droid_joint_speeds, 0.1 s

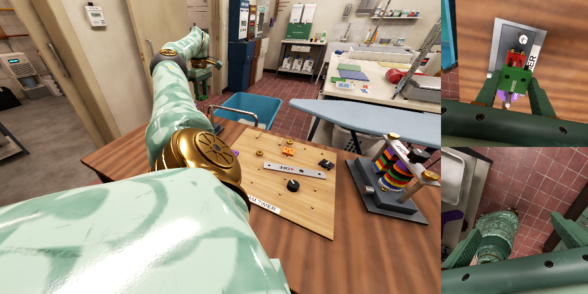R joints 115 60 -95 114 -118 116 -165, 444 -281 175, 0 0 -100, 0 -100 0, 110. L joints 63 110 -61 37 -118 118 -146, 98 820 194, 0 0 -100, -61 -79 0, 44. Torso joints 288. Base. Head 83 38. Camera 96 85 476, 9 78 -62, 99 -12 0

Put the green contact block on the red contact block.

[0.00, 0.01, 0.00, 0.01, 0.00, 0.00, 0.00, 0.00, 0.43, 0.03, -0.53, 0.18, 0.17, -0.28, 0.21, 0.66, 0.000, 0.000, 0.000, 0.00, 0.00, 0.00]
